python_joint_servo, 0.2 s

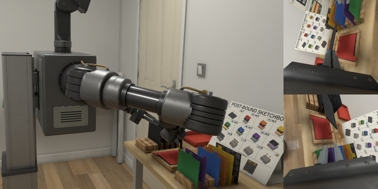R joints 81 55 -95 136 -37 -38 48, 489 -163 164, 57 51 -64, 75 -1 66, 20. L joints 61 35 -78 136 -34 -66 28, 493 46 177, 72 -52 -46, -53 1 -85, 3. Torso joints 738. Base. Camera -143 -1144 544, 41 89 -17, 91 -41 3
right.servo_j([1.414, 0.956, -1.656, 2.378, -0.643, -0.661, 0.832])
right.gripper.move(0.020)
left.servo_j([1.058, 0.618, -1.365, 2.365, -0.599, -1.144, 0.485])
left.gripper.move(0.003)
torso.move(0.738)
base.move(0.000, 0.000, 0.000)

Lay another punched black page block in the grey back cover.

right.servo_j([1.464, 0.965, -1.659, 2.331, -0.695, -0.550, 0.885])
left.servo_j([0.672, 0.568, -1.095, 2.333, -0.226, -1.146, -0.211])
left.gripper.move(0.000)
